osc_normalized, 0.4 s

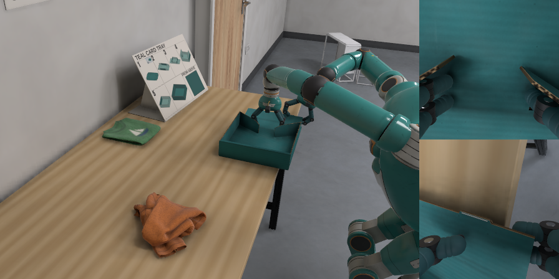R 461 -281 816, 44 -2 -90, -89 -16 -43, 41, tips 0 -30 129, 12 29 131, -12 29 131. L 550 -148 819, -1 0 -100, 100 -2 -1, 73, tips 0 46 146, 12 -45 146, -12 -45 146. Base. Camera 383 1286 1548, 24 -84 -48, -96 -29 3

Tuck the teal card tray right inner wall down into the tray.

[0.043, 0.062, 0.177, -0.111, 0.124, 0.260, 0.35, 0.000, 0.000, 0.000, 0.000, 0.000, 0.000, 0.000, 0.000, 0.000, 0.000, 0.000, 0.000, 0.000, 0.000, 0.000, -0.19, 0.000, 0.000, 0.000, 0.000, 0.000, 0.000, 0.000, 0.000, 0.000, 0.000, 0.000, 0.000]
